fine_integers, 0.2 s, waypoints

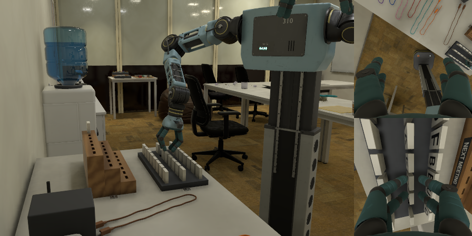R 308 -357 87, 19 -11 -97, 83 -51 22, 19, tips 19 -18 131, 19 18 131, -19 18 131, -19 -18 131. L 503 233 562, 0 0 -100, 0 -100 0, 112, tips 19 66 131, 19 -66 131, -19 -66 131, -19 66 131. Base. Camera 1240 457 468, -76 -62 -20, -64 77 1
30843,-35745,8715,25632,14437,1660,1948,1863,-1765,13050,1857,1802,13060,-1857,1789,13083,-1857,-1766,13078,50294,23257,56171,-31409,-3,36,11170,1857,6610,13104,1857,-6610,13103,-1857,-6609,13103,-1857,6613,13101,0,0,0

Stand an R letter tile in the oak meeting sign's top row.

30846,-35786,8633,25637,14450,1660,1910,1863,-1711,13045,1857,1811,13055,-1857,1766,13074,-1857,-1716,13067,50288,23249,56174,-31415,-3,19,11170,1857,6610,13104,1857,-6610,13103,-1857,-6609,13103,-1857,6613,13102,1,5,-1
